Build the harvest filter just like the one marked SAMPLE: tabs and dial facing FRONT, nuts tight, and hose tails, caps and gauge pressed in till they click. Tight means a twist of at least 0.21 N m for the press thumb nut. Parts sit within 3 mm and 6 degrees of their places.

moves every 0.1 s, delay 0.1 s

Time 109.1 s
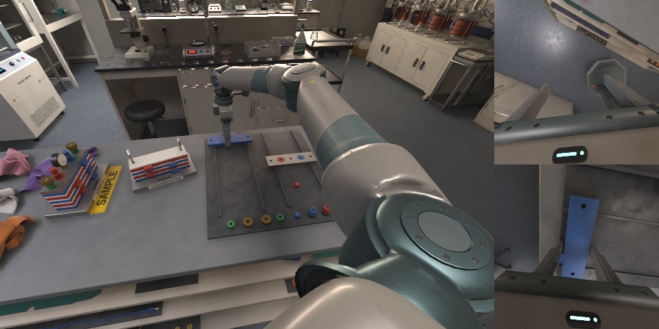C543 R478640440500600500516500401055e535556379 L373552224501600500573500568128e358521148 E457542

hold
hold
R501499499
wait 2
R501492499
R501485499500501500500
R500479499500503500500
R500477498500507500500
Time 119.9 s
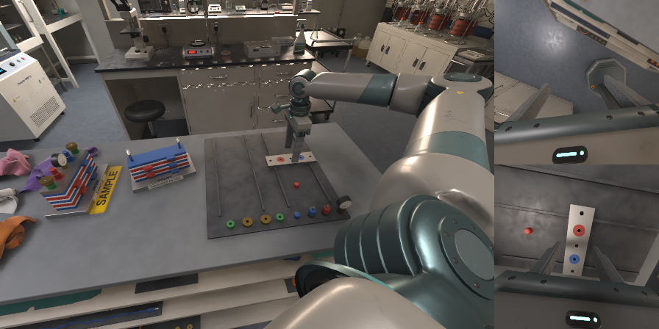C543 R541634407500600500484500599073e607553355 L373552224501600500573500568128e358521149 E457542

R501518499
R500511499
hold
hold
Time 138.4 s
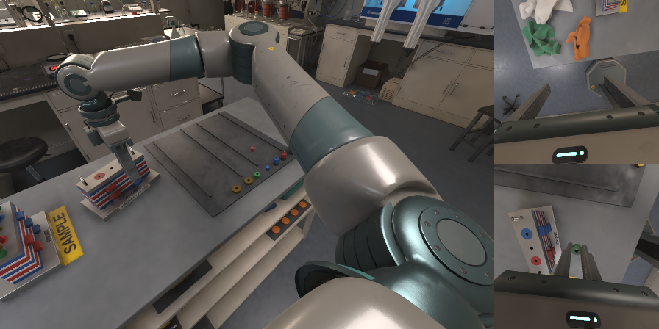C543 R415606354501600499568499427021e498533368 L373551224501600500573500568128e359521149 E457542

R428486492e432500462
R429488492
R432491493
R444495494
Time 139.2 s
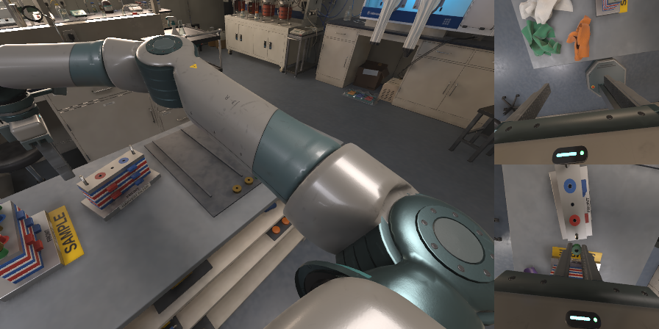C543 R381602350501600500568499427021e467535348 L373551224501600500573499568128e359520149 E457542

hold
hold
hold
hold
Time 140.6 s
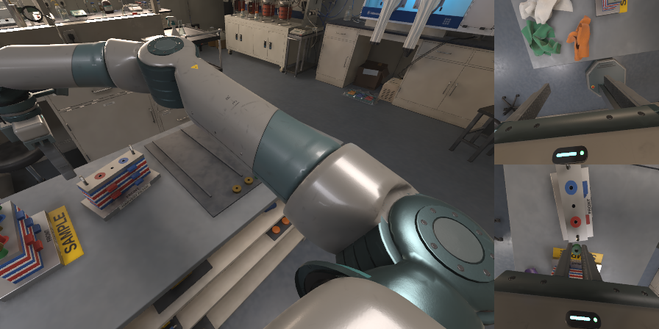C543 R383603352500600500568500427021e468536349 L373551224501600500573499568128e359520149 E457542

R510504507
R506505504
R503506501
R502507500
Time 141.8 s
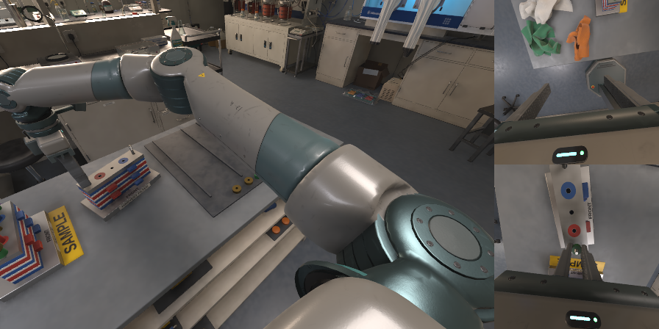C543 R385615354500600500568500427021e470541352 L373551224501600500573499568128e359520149 E457542

R502501500
hold
hold
hold
R502500500500500500513
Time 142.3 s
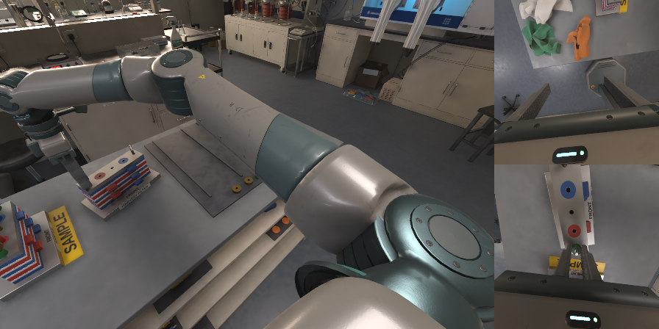C543 R385615354500600500568500427021e470542352 L373551224501600500573499568128e359520149 E457542

hold
hold
hold
R502494499500500501506
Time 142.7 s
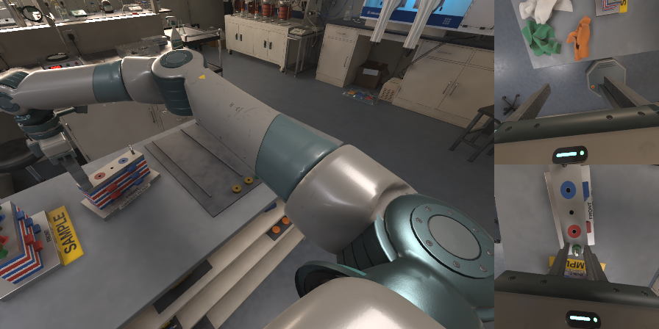C543 R385615354500600500568500427034e470542352 L373551224501600500573499568128e359520149 E457542

R502485499
R503473500
R505462501500500500500
R515458503
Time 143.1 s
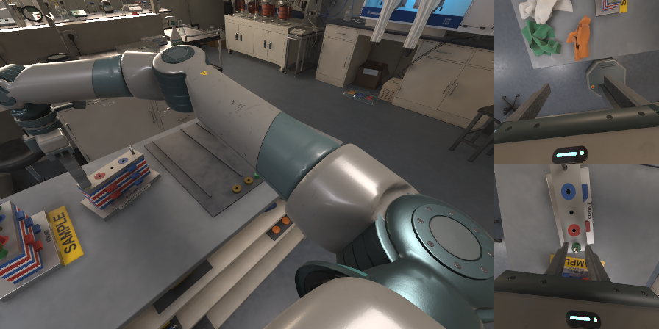C543 R385609354500600500568500427040e471538352 L373551224501600500573499568128e359520149 E457542

R530462507e525475514
R548472512
R562483516
R571492519
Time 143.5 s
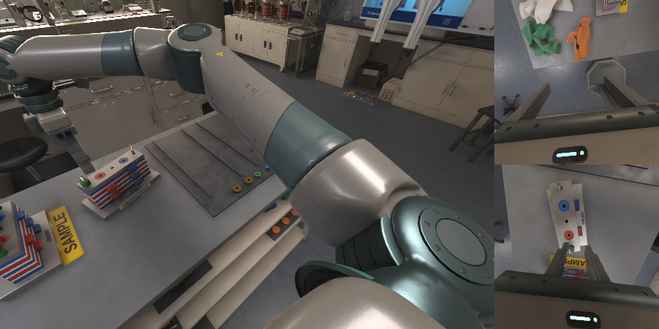C543 R397599357499600501568501427040e483531360 L373551224501600500573499568128e359520149 E457542

R575498519e567496535
R576502519e568498531
R575505518e569501527
R575508518e568504523
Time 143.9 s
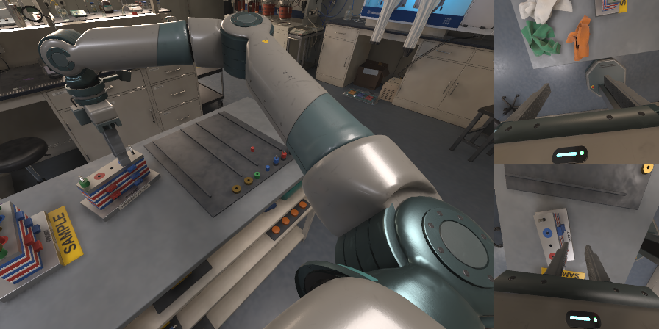C543 R420599363499600501568501427040e505529370 L373551224501600500573499568128e359521149 E457542

R575510519
R575512519
R575514519
R575515519
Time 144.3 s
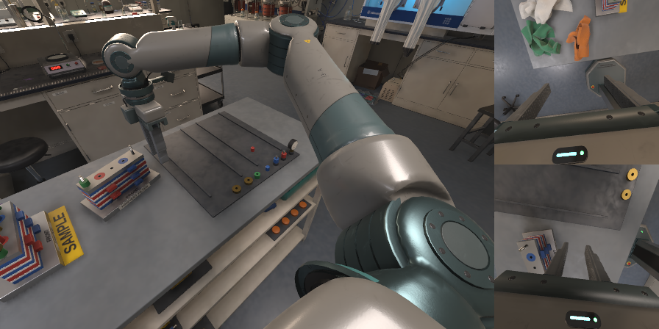C543 R443603369499600500568501427040e529532376 L373551224501600500573499568128e359521149 E457542

R574516518e569512504
R573517518
R572518518
R572520518
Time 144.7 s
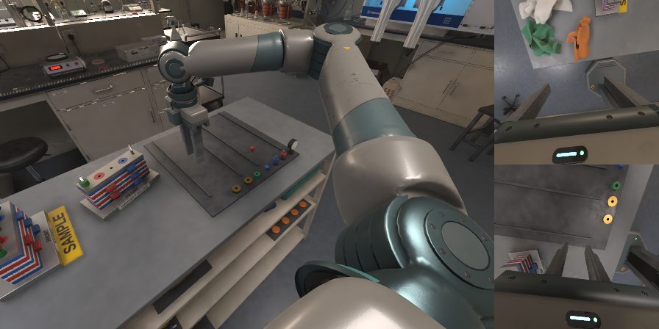C543 R466608375499600500568501427040e552536377 L373550224501600500573499568128e358520149 E457542

R572522517
R571524517
R570526517e563517483
R566530517
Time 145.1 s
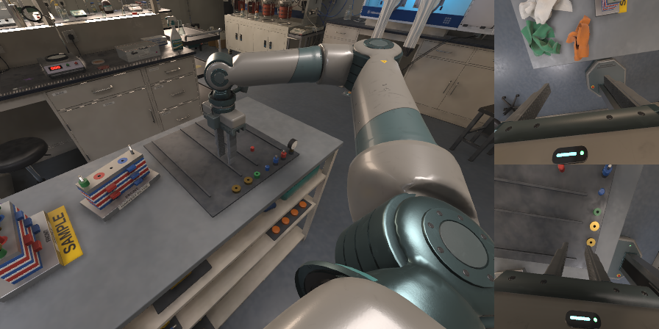C543 R489615380499600500568500427040e574543373 L373550224501600500573499568128e358520149 E457542

R562533515
R550533512
R536531508
R521523504
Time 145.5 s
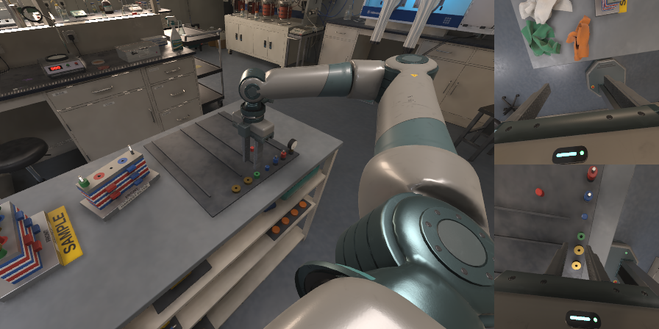C543 R506626385499600500568500427040e588549367 L373550224501600500573499568128e358520149 E457542

hold
hold
hold
hold
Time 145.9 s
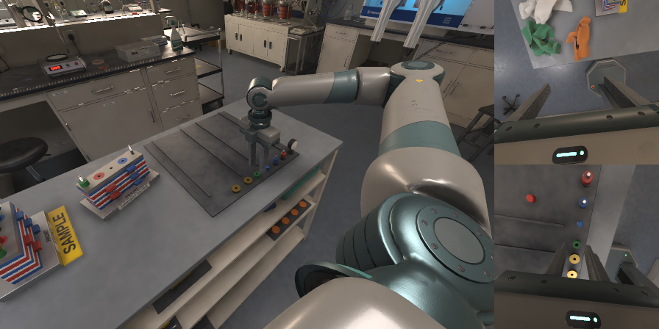C543 R508630385500600500568500427040e590550366 L373550224501600500573500568128e358520149 E457542

hold
hold
R500499499
R499499499
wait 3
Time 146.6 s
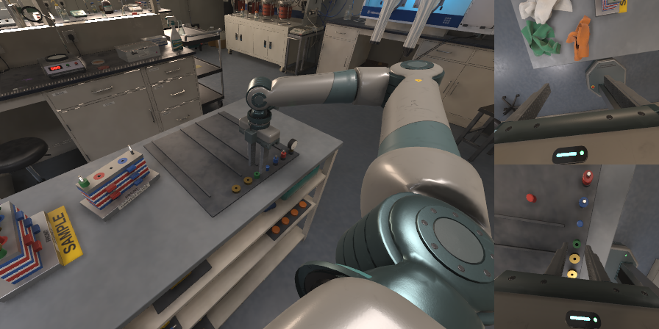C543 R508630385500600500568500427040e590550366 L373550224501600500573500568128e358520149 E457542

R501506499
R501512499
R501519499
R501521499
R501521499
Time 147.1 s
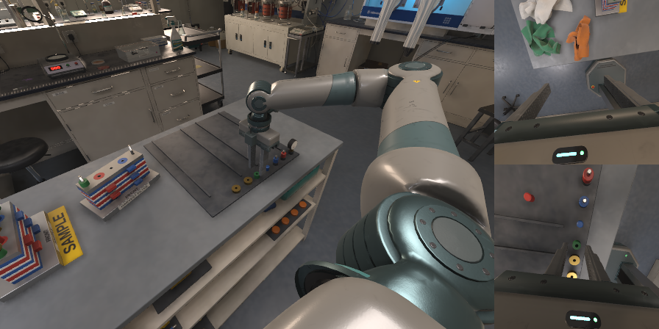C543 R508634385500600500568500427040e589551366 L373550224501600500573500568128e358520149 E457542

R501518499
R500512499
hold
R500501499
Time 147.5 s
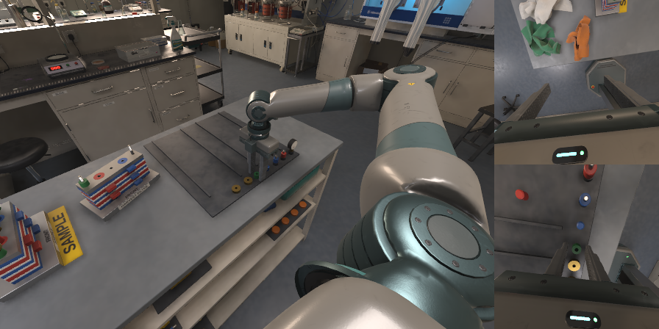C543 R508640385500600500568500427040e589553367 L373550224501600500573500568128e358520149 E457542

R501499499501500500470
hold
hold
R500499500500500500500
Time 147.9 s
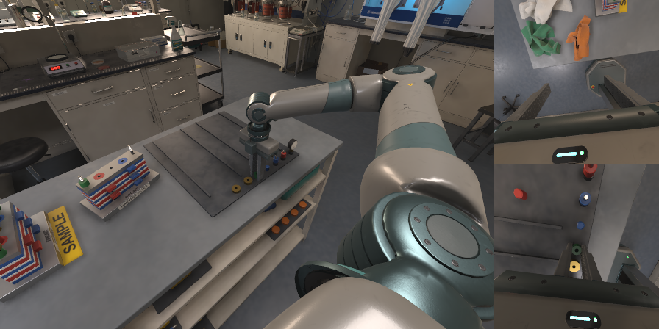C543 R508640385500600500568500427020e589553367 L373550224501600500573500568128e358520149 E457542

hold
hold
hold
hold
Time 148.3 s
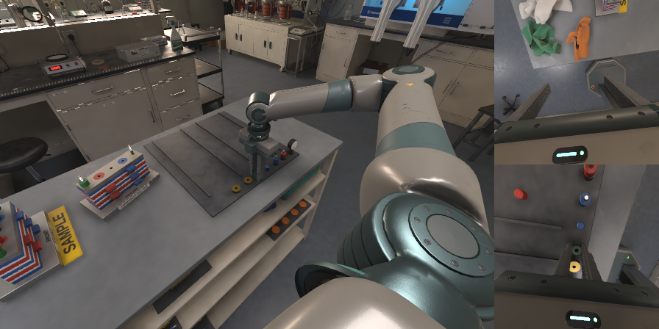C543 R508640385500600500568500427020e589553367 L373550224501600500573500568128e358520149 E457542

R501491499
R499482499
R492469499
R481461498e485485507
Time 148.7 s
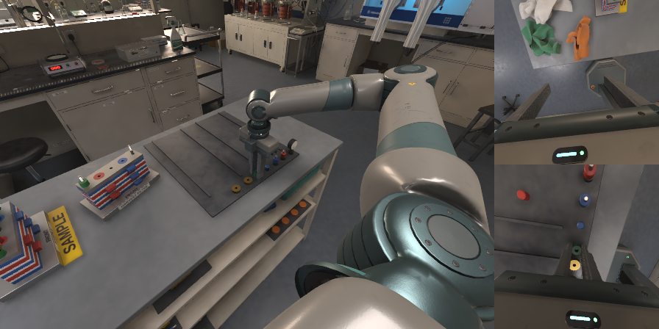C543 R507635385500600500568500427020e589552367 L373550224501600500573500568128e358520149 E457542

R466459498e468482514
R451460499e454479519
R441464499e443481521
R436468498e440480519
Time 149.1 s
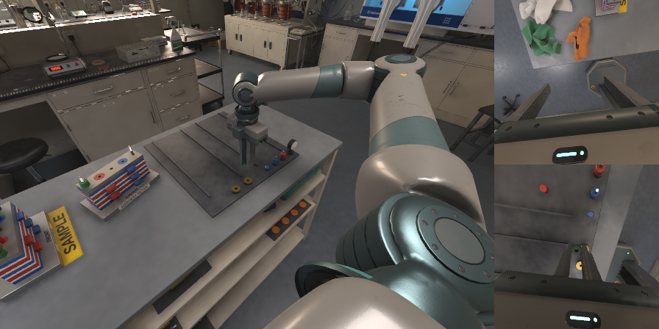C543 R494624385500600500568500427020e577547372 L373551224501600500573500568128e358521149 E457542

R434472498
R433474498
R432476498
R431478498
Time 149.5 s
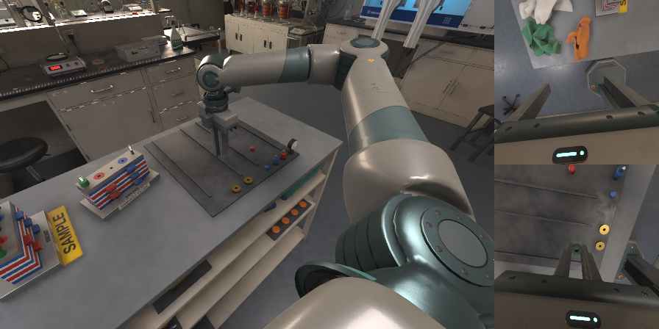C543 R473614385501600500568500427020e557540376 L373550224501600500573500568128e358520149 E457542

R431481498
R430482498e430487500
R430482498
R430483498
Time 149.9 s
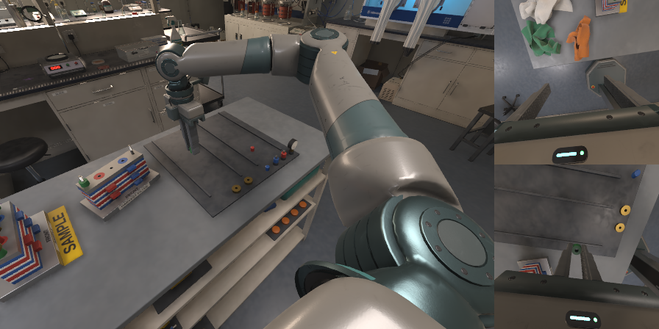C543 R451609385501600500568499427020e535537377 L373550224501600500573500568128e359520149 E457542

R430484498
R430486498
R430487498
R430488498e426498476
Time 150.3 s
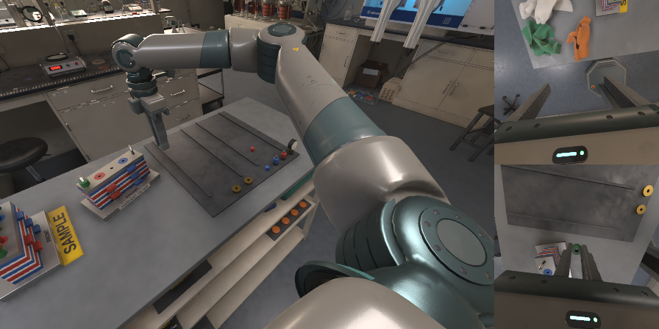C543 R428604385501600499568499427020e512535373 L373551224501600500573500568128e359521149 E457542

R431490499e425499471
R435492499
R447496499
R462500499
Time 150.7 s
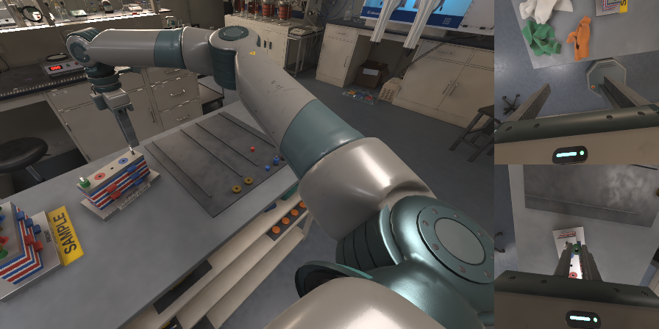C543 R406602384501600499568499427020e489535364 L373551224501600500573500568128e359521149 E457542

R480502500
hold
R499500501
hold
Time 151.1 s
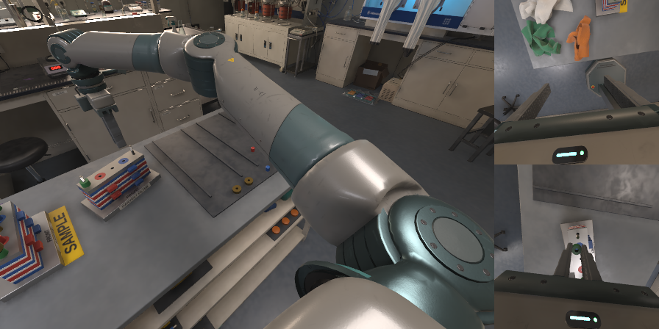C543 R401603384500600500568500427020e483537361 L373551224501600500573499568128e359521149 E457542

hold
hold
R505501503
R510502506
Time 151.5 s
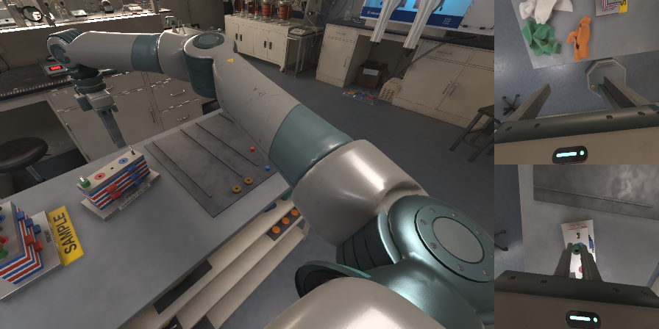C543 R401603385500600500568500427020e483537361 L373551224501600500573499568128e359521149 E457542

R513503509
R514504510
R510505508
R506506504
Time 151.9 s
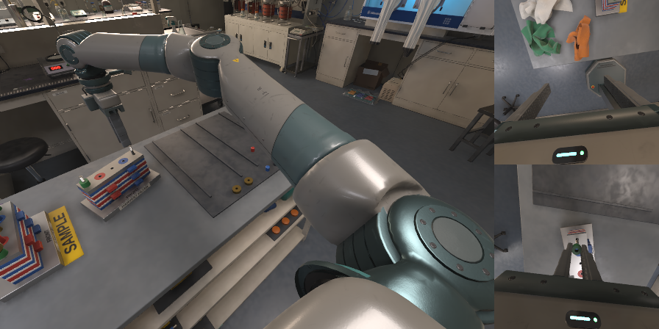C543 R404604387500600500568500427020e486538363 L373551224501600500573499568128e359521149 E457542

R503506501
R502506500
R502507500
R502510500
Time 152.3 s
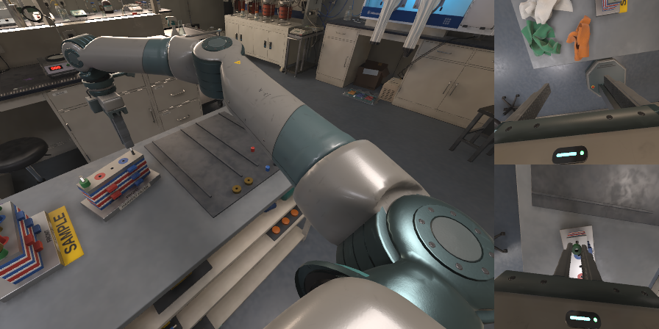C543 R405606388500600500568500427020e487539364 L373551224501600500573499568128e359521149 E457542

R502516500
R502523499e498511500
R502523500
R502518499
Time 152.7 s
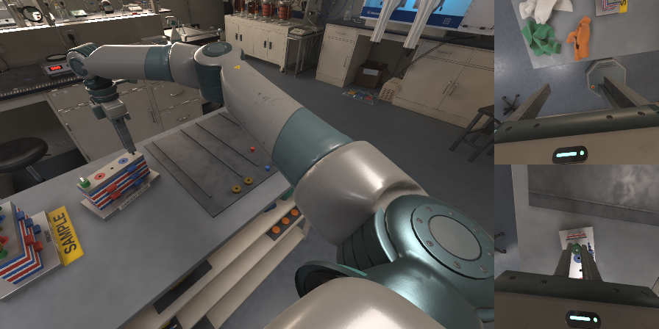C543 R405612388500600500568500427020e487541364 L373551224501600500573499568128e359521149 E457542

hold
hold
hold
R501500500
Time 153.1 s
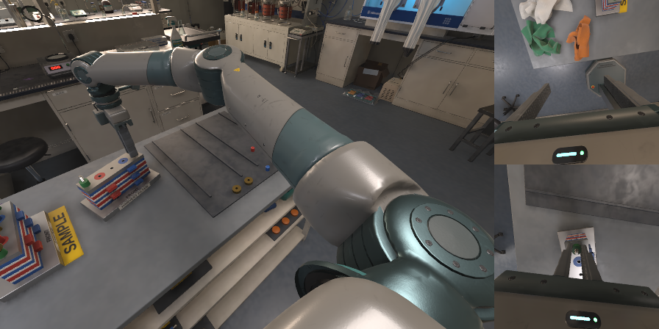C543 R405615388500600500568500427020e487543364 L373551224501600500573499568128e359521149 E457542

hold
hold
hold
R502499500500500500514
hold
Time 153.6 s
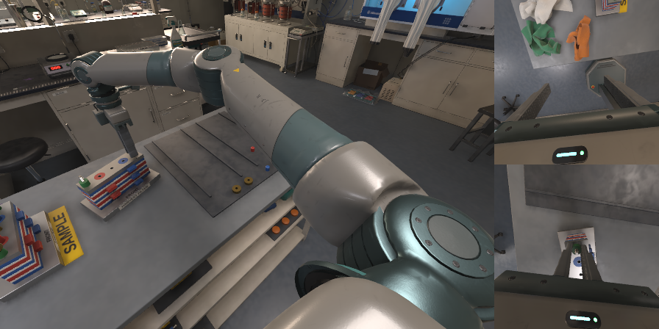C543 R405615388500600500568500427028e487543364 L373551224501600500573499568128e359521149 E457542

hold
hold
R502495499500500501512
R502487499
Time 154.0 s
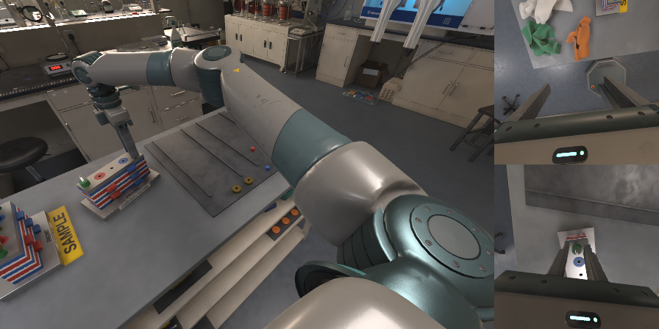C543 R405615388500600500568500427046e487543364 L373551224501600500573499568128e359521149 E457542

R502475499
R504463499
R513460497
R528465494e526478510
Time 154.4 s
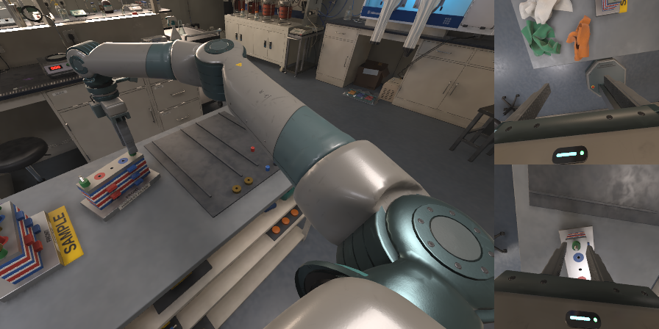C543 R406606388500600500568500427046e489538364 L373551224501600500573499568128e359521149 E457542

R545477490
R561489488
R570499485
R574507484e571499522
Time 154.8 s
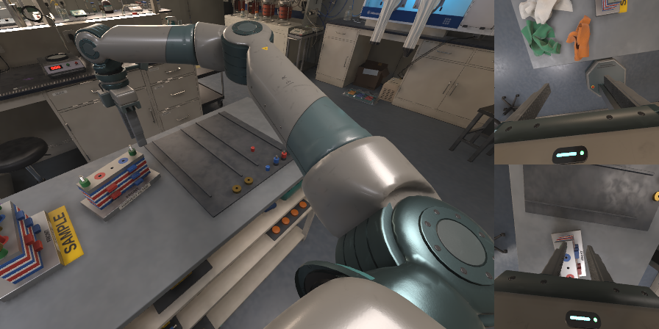C543 R421600384499600501568501427046e507533371 L373551224501600500573499568128e359520149 E457542

R573512484
R573515483
R573518483
R572521483
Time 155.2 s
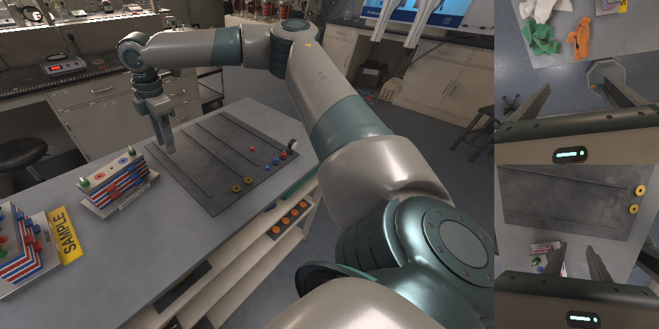C543 R444605379499600501568502427046e530534377 L373551224501600500573499568128e359521149 E457542

R572523484e564511503
R571526484
R570527484
R568530484
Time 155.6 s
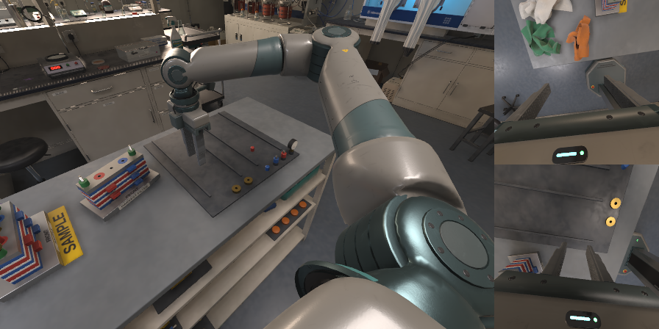C543 R466612374499600501568501427046e552538377 L373550224501600500573499568128e358520149 E457542

R565533485
R560537486
R549536488
R534532491
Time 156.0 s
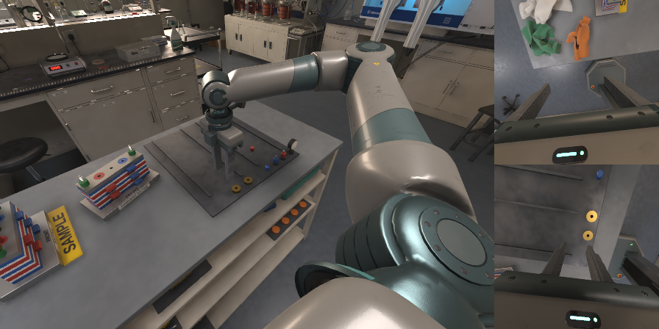C543 R485624370499600501568501427046e570545374 L373550224501600500573499568128e358520149 E457542

R520523495
R509513497
hold
hold
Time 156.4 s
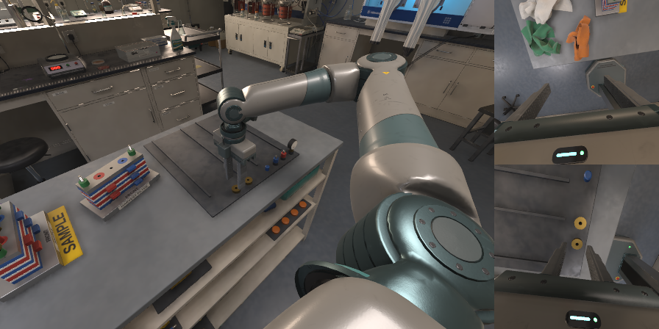C543 R490630368499600500568501427046e574548373 L373550224501600500573499568128e358520149 E457542

hold
R501505499e496499501
R501512500
R501519500
R501522500
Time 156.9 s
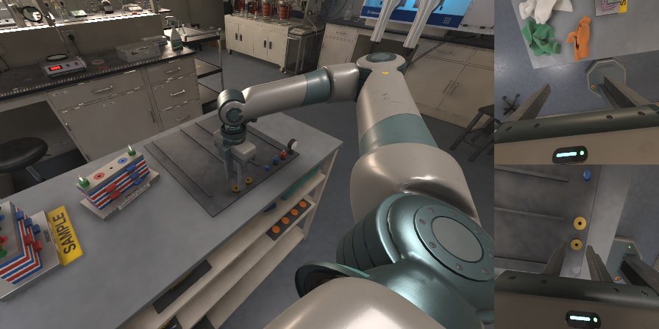C543 R490632368500600500568500427046e574549373 L373550224501600500573500568128e358520149 E457542

R501521499
R501518499
R501512499
hold
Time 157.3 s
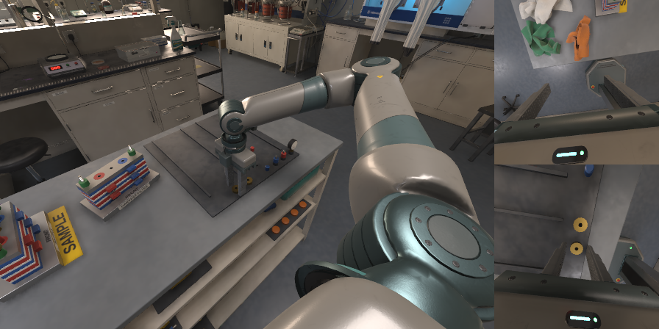C543 R490639368500600500568500427046e573551373 L373550224501600500573500568128e358520149 E457542

hold
R501499499500500500469
hold
R501499499
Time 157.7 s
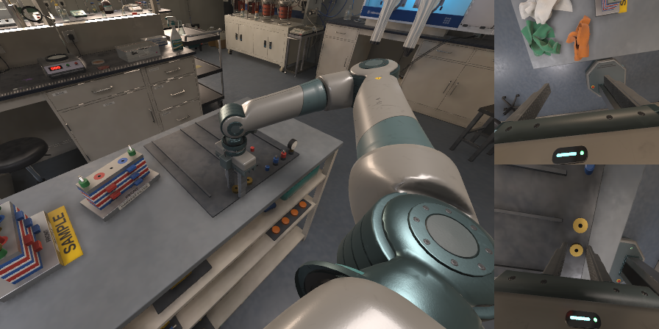C543 R490640368500600500568500427029e573552373 L373550224501600500573500568128e358520149 E457542

hold
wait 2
R500492500
R500486500
R499481499500497500500
